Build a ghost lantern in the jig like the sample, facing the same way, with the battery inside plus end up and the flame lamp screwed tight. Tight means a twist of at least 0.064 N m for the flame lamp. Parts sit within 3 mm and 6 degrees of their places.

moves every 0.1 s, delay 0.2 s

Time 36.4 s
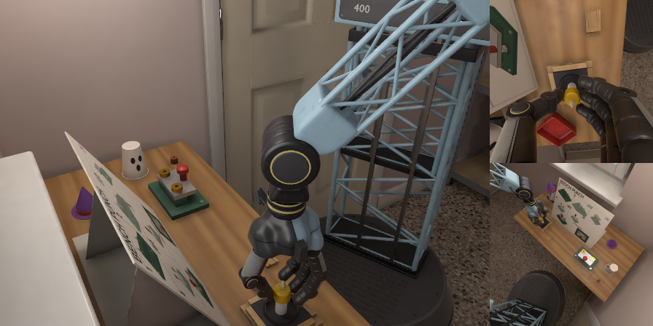C532 R516646380501600501594498534028t500475675i530520677m500526679r470521677e591490383

Rt500495500i500506500m500505500r500506500
Rt500493500i500508501m500506500r500508501
Ri500508501r500507501
Rm500502499
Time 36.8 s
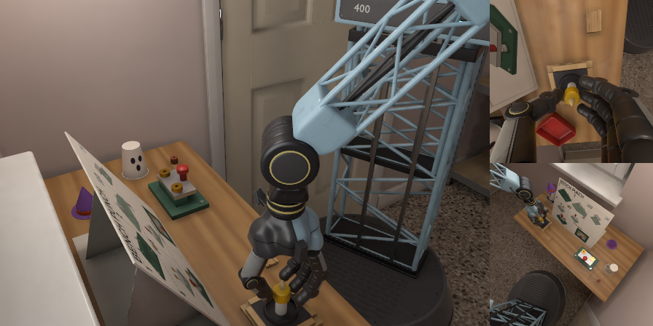C532 R516647380502600501594498535032t500472676i530523677m500528679r470524677e590490383

R500500500500499500500r500502500
R500500500500491500500
R500500500500482500500r500501500
R500500501500470500500e477481505
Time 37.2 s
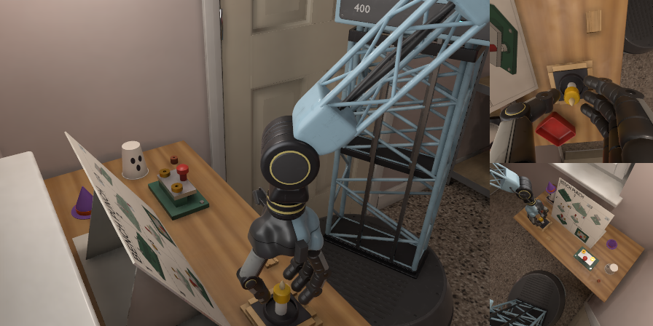C532 R516647380502600501593498536042t500467676i530531678m500532678r470530678e590490383

R500500501500461499500e462471509
R499499500500456499500
R500499500500454499500
R502499499500453500500
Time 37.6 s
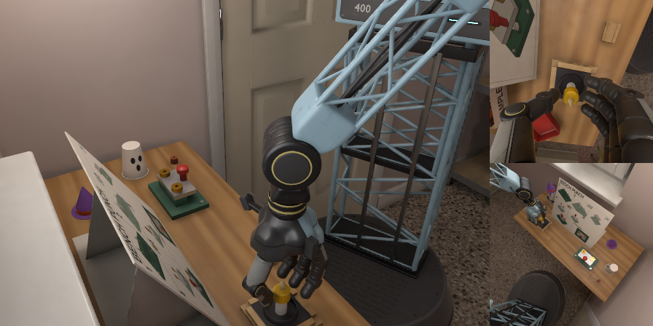C532 R516647380501600501574498568042t500467676i530531678m500532678r470531678e582484385

R501500500500454500500
R499500501500454499500e484491505
R500500501501453499500
R501500500500452499500
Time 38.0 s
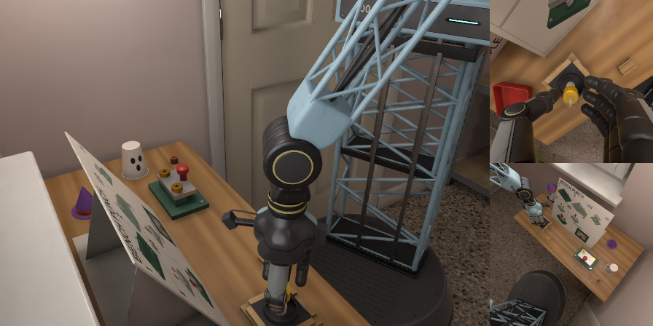C532 R516646380501600500518499598042t500467676i530531678m500532678r470531678e574478388

R500500499500451500500
R499499500500451500500
R501500500500450499500
R501500500500448499500e475491510
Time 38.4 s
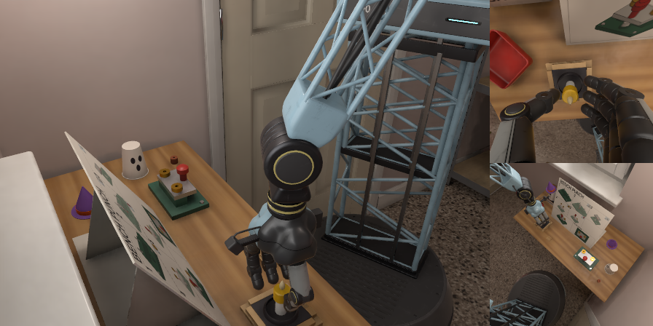C532 R516646380502600501453500588042t500467676i530531678m500532678r470531678e566474391

R500500500500447499500
R500500500500446499500
R500500500500445499500
R499500500500445499500
